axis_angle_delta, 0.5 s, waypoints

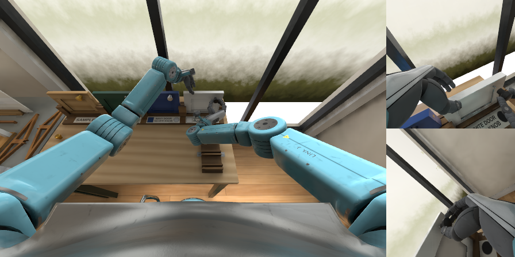R 594 -117 163, 100 0 0, 0 -100 -4, 19, tips 15 29 124, 24 63 126, 6 63 125. L 645 3 203, 1 -42 -91, -100 0 0, 34, tips 15 -22 124, 23 -71 125, 6 -71 125. Base. Head 0 56. Camera 114 0 631, 56 0 -83, 0 -100 0

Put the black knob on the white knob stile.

right position: 0.0 0.0 0.0; gripper: 0.4; thumb: 0.1 0.9 -0.2; index: 0.0 -0.4 -0.1; middle: 0.1 -0.4 -0.2
left position: 0.0 0.3 -2.8; rotation: 0.00 1.00 0.00 0.5; gripper: 2.6; thumb: 0.0 -0.5 0.0; index: 0.0 0.5 0.0; middle: 0.0 0.5 0.0
base: 0.0 0.0 0.0
